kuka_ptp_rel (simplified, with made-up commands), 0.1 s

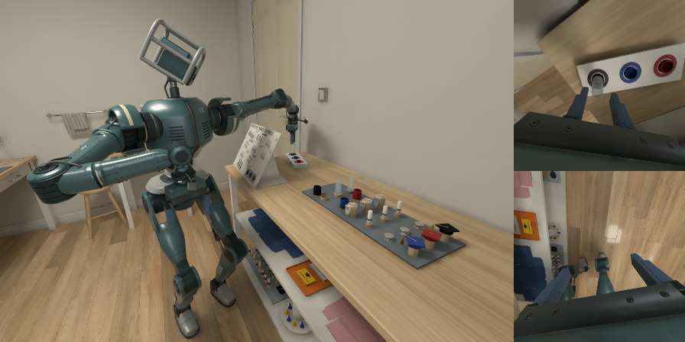R joints 70 48 -75 121 -101 97 -110, 379 -173 108, 0 0 -100, 0 -100 0, 110. L joints 127 67 91 55 -123 -71 -90, 19 787 119, 0 0 -100, 44 -90 0, 40. Torso joints 359. Base. Camera 986 -440 484, -69 63 -34, 69 73 -5

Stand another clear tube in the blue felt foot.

R: PTP_REL {A1 0.00, A2 -0.02, A3 -0.01, A4 -0.12, A5 0.01, A6 -0.02, A7 -0.09}
L: PTP_REL {A1 -0.86, A2 -4.48, A3 1.22, A4 5.11, A5 0.17, A6 0.89, A7 -0.19}
